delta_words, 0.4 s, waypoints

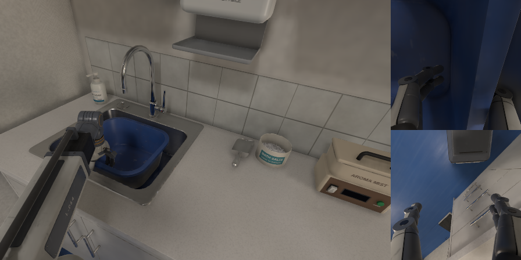R 221 511 -87, 0 100 0, -37 0 93, 126, tips 0 -75 146, 12 74 147, -12 74 147. L -324 645 559, -1 100 -3, -40 -3 -92, 41, tips 0 28 146, 12 -30 147, -12 -30 147. Camera 1471, 5 59 81, 100 -9 0

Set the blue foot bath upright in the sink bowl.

R left 1 tipaway 0 L left 5 up 20 near 10 tipnear 11 tipleft 5 open 24t500519499i500495500m500495500
